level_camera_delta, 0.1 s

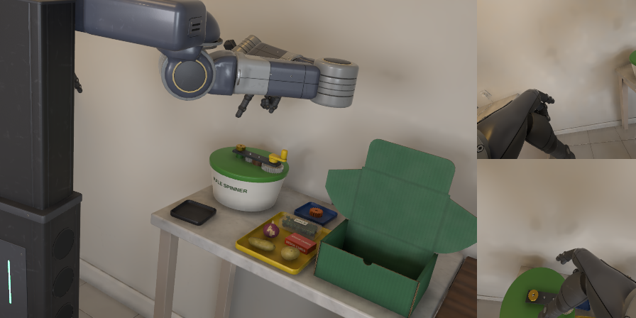R 100 421 1448, -16 95 26, 76 -6 65, 96, tips 15 -12 123, 23 106 124, 6 106 125, -10 40 67, -21 39 60. L -431 450 1454, 27 96 13, -28 21 -94, 72, tips 15 12 123, 15 -106 124, 6 -44 74, -10 -40 67, -21 -39 60. Base. Camera 1518, 5 37 93, 99 -12 0

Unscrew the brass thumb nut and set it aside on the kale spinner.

R501505492496507504500t500500500i499500500m499500500r500500500l500500501 L500500500500500500499t500500500i500500500m500500500r500500500l500500500 B500500500
